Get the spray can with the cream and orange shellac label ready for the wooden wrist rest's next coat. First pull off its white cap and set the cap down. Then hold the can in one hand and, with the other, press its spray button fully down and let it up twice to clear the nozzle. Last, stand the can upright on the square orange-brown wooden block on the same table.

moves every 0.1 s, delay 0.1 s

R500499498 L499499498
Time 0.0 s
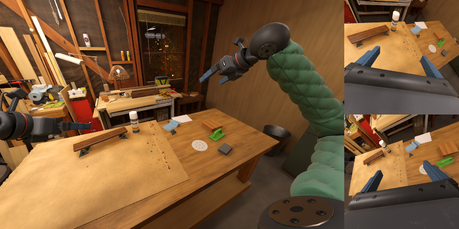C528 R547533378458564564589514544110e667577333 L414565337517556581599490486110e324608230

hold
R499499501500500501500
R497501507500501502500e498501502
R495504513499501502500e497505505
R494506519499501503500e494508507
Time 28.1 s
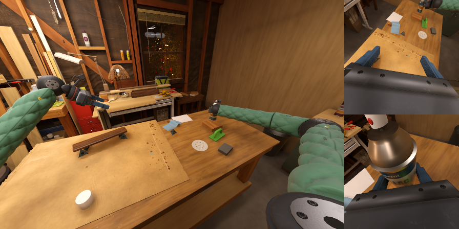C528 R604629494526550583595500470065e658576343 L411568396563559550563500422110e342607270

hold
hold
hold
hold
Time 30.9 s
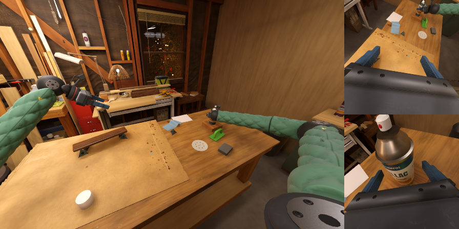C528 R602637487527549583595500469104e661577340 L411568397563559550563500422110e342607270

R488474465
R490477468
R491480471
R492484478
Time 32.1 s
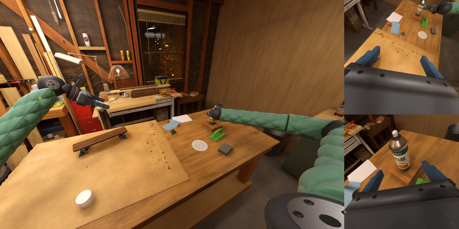C528 R596624467527549583595500469104e668571332 L411568397563559550563500422110e342607270

hold
hold
hold
hold
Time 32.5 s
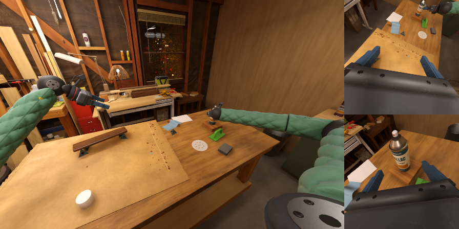C528 R596624468527549583595500469104e668571332 L411568397563559550563500422110e342607270

hold
hold
hold
hold
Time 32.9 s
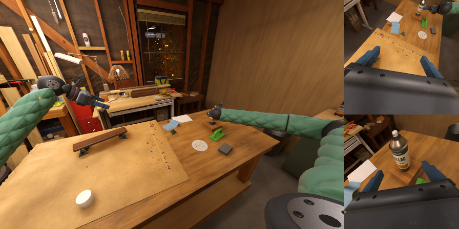C528 R596624468527549583595500469104e668571332 L411568397563559550563500422110e342607270

hold
hold
hold
hold
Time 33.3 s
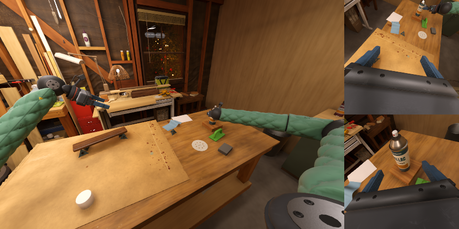C528 R596624468527549583595500469104e668571332 L411568397563559550563500422110e342607270

done
